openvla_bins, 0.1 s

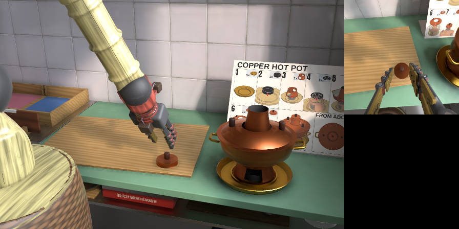R -29 73 1185, 22 48 85, 94 11 -31, 46. Camera 1419, -3 -92 -39

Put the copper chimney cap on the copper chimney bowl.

129 133 133 129 128 128 89
